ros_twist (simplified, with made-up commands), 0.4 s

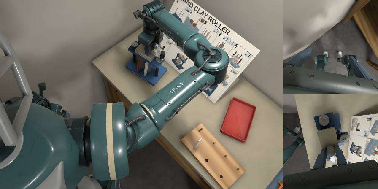R 494 -362 180, -1 0 -100, 76 -65 0, 26. L 295 62 21, 17 -3 -99, -21 -98 -1, 110. Base. Camera -110 -255 981, 44 -6 -89, -8 -100 3

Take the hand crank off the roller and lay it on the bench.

right_twist: {linear: {x: 0.000, y: 0.000, z: 0.008}, angular: {x: 0.00, y: 0.00, z: 0.00}}
right_gripper: {position: 0.018}
left_twist: {linear: {x: 0.000, y: 0.000, z: 0.000}, angular: {x: 0.00, y: 0.00, z: 0.00}}
left_gripper: {position: 0.110}
cmd_vel: {linear: {x: 0.000, y: 0.000}, angular: {z: 0.000}}
